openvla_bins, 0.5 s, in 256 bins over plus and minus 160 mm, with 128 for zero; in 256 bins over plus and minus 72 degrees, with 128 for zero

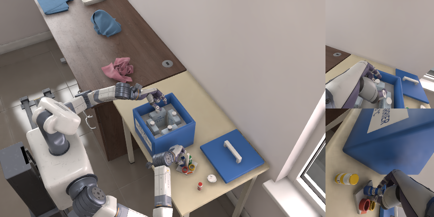R 101 267 1720, 59 52 62, 1 -77 64, 8, tips 15 31 124, 15 62 125, 7 45 62, -10 43 56, -22 42 51. L -2 -17 1660, 66 71 24, -51 66 -55, 20, tips 15 -22 124, 15 -71 125, 6 -43 74, -10 -41 66, -21 -39 59. Base. Camera 1557, -1 -64 -77

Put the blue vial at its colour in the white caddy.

129 136 137 128 128 128 0 128 128 128 128 128 128 128 128 128 128 128 128 128 128 128 128 128 128 128 128 128 52 128 128 128 128 128 128 128 128 128 128 128 128 128 128 128 128 128 128
